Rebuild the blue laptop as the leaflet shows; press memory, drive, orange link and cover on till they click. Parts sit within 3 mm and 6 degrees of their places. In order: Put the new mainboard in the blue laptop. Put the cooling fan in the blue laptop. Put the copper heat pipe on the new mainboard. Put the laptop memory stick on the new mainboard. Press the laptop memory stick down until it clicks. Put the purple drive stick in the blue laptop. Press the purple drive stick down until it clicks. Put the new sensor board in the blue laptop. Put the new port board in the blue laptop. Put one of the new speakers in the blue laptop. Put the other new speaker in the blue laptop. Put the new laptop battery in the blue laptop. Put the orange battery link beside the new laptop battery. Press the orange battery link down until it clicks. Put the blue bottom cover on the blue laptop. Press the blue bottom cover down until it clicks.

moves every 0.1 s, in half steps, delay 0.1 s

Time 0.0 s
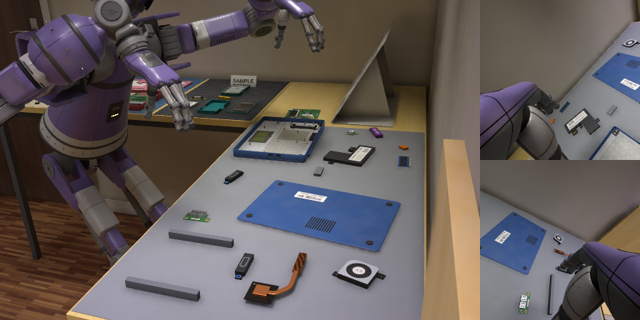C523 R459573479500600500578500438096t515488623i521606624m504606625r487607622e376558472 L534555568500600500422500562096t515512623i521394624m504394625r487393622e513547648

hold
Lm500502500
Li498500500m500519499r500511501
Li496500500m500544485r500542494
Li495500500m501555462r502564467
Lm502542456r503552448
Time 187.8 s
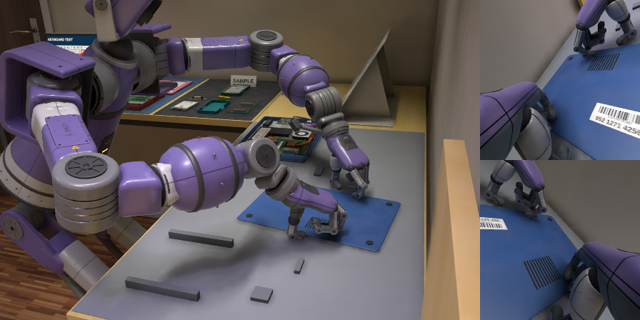C523 R531628449508600501599492511027t516517606i516576608m506544575r490540566e440576405 L555628491504600493455508589027t516483607i516424607m506456574r490460566e515560582

R500502500 Li500499500
R500502500499500502500i500501500
hold
hold
R502502504e504494501 L498502496
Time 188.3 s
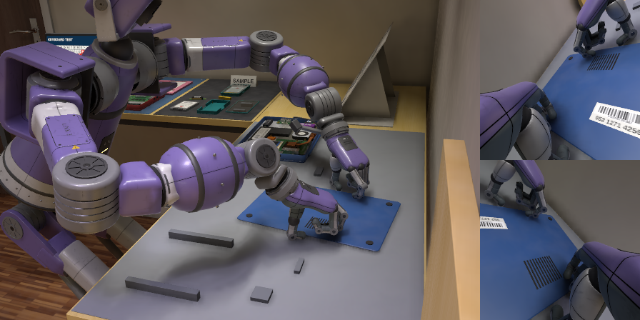C523 R531628449508600500599492511028t516517606i516576607m506544575r490540566e440576405 L555628491504600493455508589027t516483607i516424607m506456574r490460566e515560582

R505502506 L496502492i500499501
R506502509 L496502492
R504502508 L495502494
R504500508 L495502494
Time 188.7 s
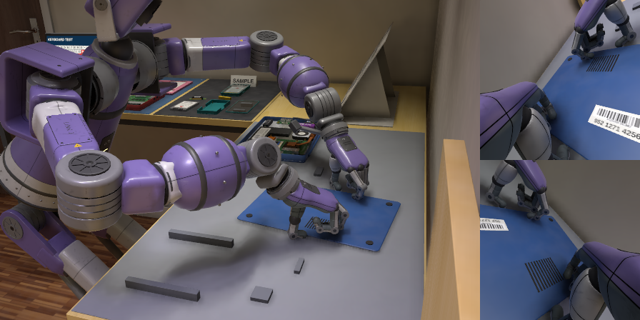C523 R532628450508600500599493511028t515517606i516576607m506544575r490540566e441575406 L554628490504600493455508589027t516483607i516424607m506456574r490460566e515560581

R505502506t501500500 L496502495
Rt502500500 L498502493i500498501
R502500504
R502496504t504501500 L498498496t503499499
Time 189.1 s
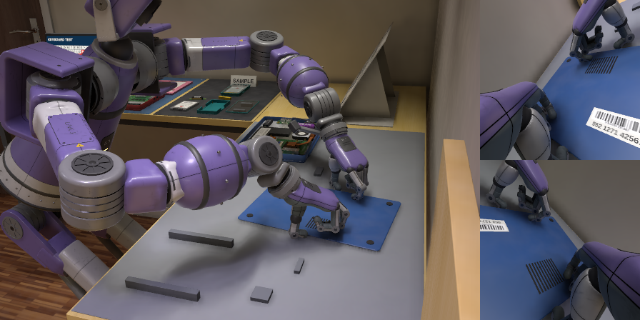C523 R532628450507600500599493511028t514517607i516577607m506544575r490540566e442575406 L554628489504600493455508589028t514483607i516424607m506456574r490460566e515560581

R502490504 L498492496
R502480504 L498482496t504499499
R502472504t504501499 L496472495t504499499i499500501
R502464504 L496464495
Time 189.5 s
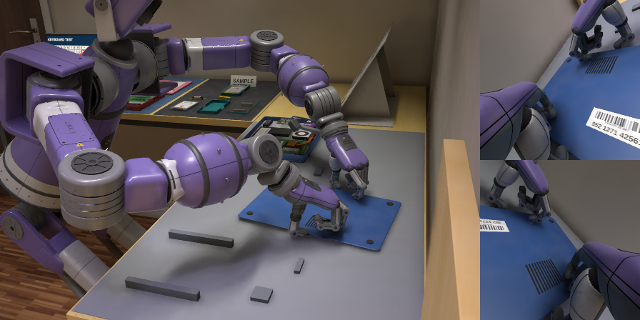C523 R532625450507600500599493511028t514517607i516577608m506544575r490540566e442574406 L554626489504600493456508589028t514483607i516422608m506456574r490460566e515559581

R501458506t505502499 L498458496t502495499i500504499m500500499r500500499e500474500
R501456506 L498456496t502492498i501507497m500500497r500500497
R502460504 L496462495t503490498i501509497
R504476505t505502499 L496476495t504494499i501505498m500500497r500500497
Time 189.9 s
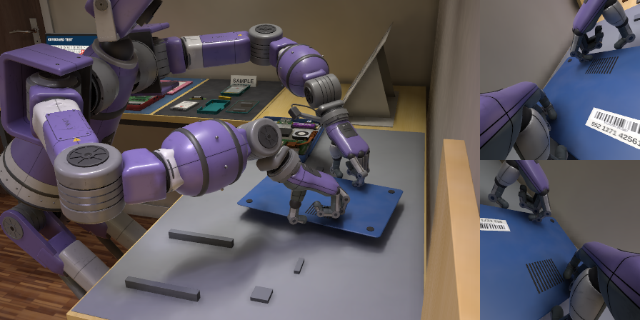C523 R532618450507600500599493511028t515517607i516577608m506544575r490540566e442571405 L554618490504600493456508589024t512480606i517427607m506456572r490460564e514555582

Rt505502498 Lt504503501i499495502m500500503r500500503
Ri500499500 Li499493502r500500503
R502496504 Lt505503501m500500503
Lt506501500
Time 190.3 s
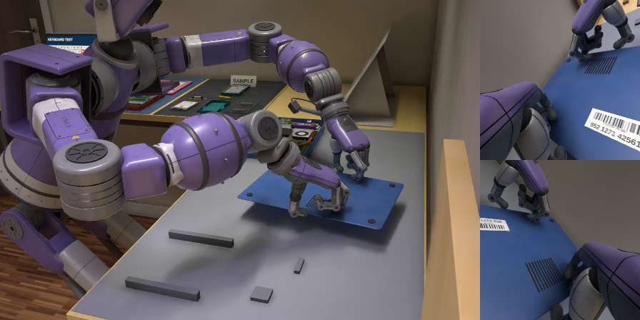C523 R532616450507600500599493511027t517518606i516577608m506544575r490540566e442570405 L554616490503600493456507589028t512483607i516425608m506457574r490460566e514554582

Lt506500499
Rt503500499 Lt506499499
Lt506499498
Lt507498498
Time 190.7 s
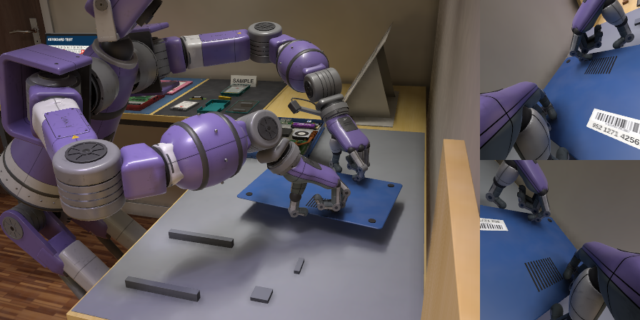C523 R532616450507600500599493511026t516518606i516576608m506544575r490540566e442570405 L554616490504600493456507589029t514485607i516424608m506456574r490460566e514554582

Rt504499499 B499500506
Rt504499499 Lt507498498 B499501516
B498501529
B496502539
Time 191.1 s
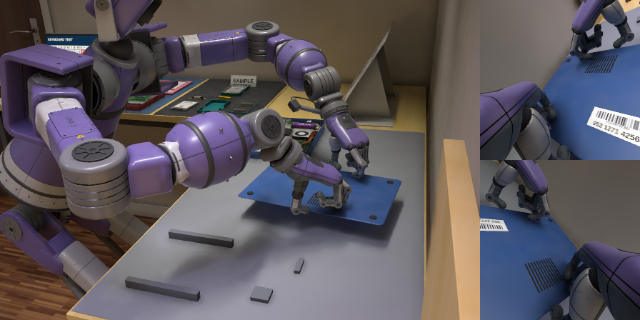C523 R535616456507600500599493515027t516517607i516576608m506544575r490540566e447570407 L555616497504600494452507587028t516483607i516424608m506456574r490460566e511554588

B495502549
B495502558
B494502567
B494503571
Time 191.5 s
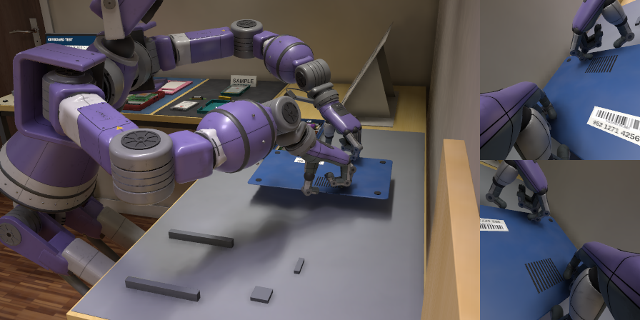C523 R543616481507600501595493531027t516517607i516576608m506544575r490540566e464570418 L556616524505600494438507578027t516483607i516424608m506456574r490460566e498554606

B493503577
B493503579
B493503580
B493503577
